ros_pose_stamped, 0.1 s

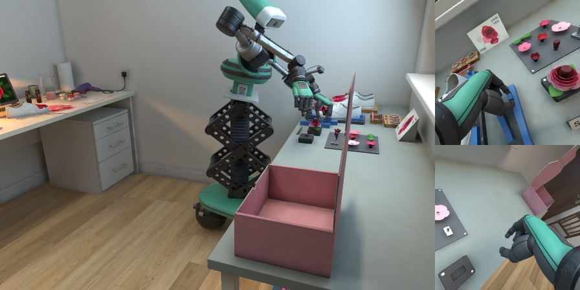R 262 -536 143, 0 0 -100, 20 -98 0, 13, tips 15 27 124, 15 67 126, 7 43 74, -10 40 66, -22 40 59. L 400 -207 31, -7 -19 -98, -95 31 0, 5, tips 15 -31 124, 16 -58 126, 7 -44 74, -10 -41 66, -21 -39 59. Base. Camera 51 -1978 519, -10 94 -34, 99 10 -2
right_pose: {position: {x: 0.2623, y: -0.5359, z: 0.1434}, orientation: {x: -0.995, y: -0.101, z: -0.001, w: 0.002}}
right_gripper: {position: 0.0133}
right_thumb: {thumb_x: 0.0149, thumb_y: 0.0269, thumb_z: 0.1244}
right_index: {index_x: 0.0149, index_y: 0.0670, index_z: 0.1255}
right_middle: {middle_x: 0.0066, middle_y: 0.0434, middle_z: 0.0740}
right_ring: {ring_x: -0.0099, ring_y: 0.0398, ring_z: 0.0659}
right_little: {little_x: -0.0215, little_y: 0.0395, little_z: 0.0593}
left_pose: {position: {x: 0.4002, y: -0.2074, z: 0.0315}, orientation: {x: 0.583, y: -0.806, z: 0.059, w: 0.085}}
left_gripper: {position: 0.0048}
left_thumb: {thumb_x: 0.0151, thumb_y: -0.0309, thumb_z: 0.1245}
left_index: {index_x: 0.0158, index_y: -0.0579, index_z: 0.1261}
left_middle: {middle_x: 0.0066, middle_y: -0.0435, middle_z: 0.0737}
left_ring: {ring_x: -0.0102, ring_y: -0.0407, ring_z: 0.0657}
left_little: {little_x: -0.0211, little_y: -0.0391, little_z: 0.0592}
base: {forward: 0.0000, left: 0.0000, turn_left: 0.000}

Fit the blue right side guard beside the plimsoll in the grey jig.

right_pose: {position: {x: 0.2624, y: -0.5357, z: 0.1434}, orientation: {x: -0.995, y: -0.101, z: -0.001, w: 0.002}}
right_gripper: {position: 0.0127}
right_thumb: {thumb_x: 0.0142, thumb_y: 0.0269, thumb_z: 0.1244}
right_index: {index_x: 0.0145, index_y: 0.0667, index_z: 0.1255}
right_middle: {middle_x: 0.0066, middle_y: 0.0434, middle_z: 0.0741}
right_ring: {ring_x: -0.0099, ring_y: 0.0397, ring_z: 0.0658}
right_little: {little_x: -0.0215, little_y: 0.0396, little_z: 0.0591}
left_pose: {position: {x: 0.4001, y: -0.2075, z: 0.0311}, orientation: {x: 0.583, y: -0.806, z: 0.059, w: 0.085}}
left_gripper: {position: 0.0000}
left_thumb: {thumb_x: 0.0181, thumb_y: -0.0582, thumb_z: 0.1130}
left_index: {index_x: 0.0208, index_y: -0.0320, index_z: 0.1131}
left_middle: {middle_x: 0.0066, middle_y: -0.0435, middle_z: 0.0712}
left_ring: {ring_x: -0.0102, ring_y: -0.0407, ring_z: 0.0632}
left_little: {little_x: -0.0211, little_y: -0.0391, little_z: 0.0573}
base: {forward: 0.0000, left: -0.0001, turn_left: 0.000}
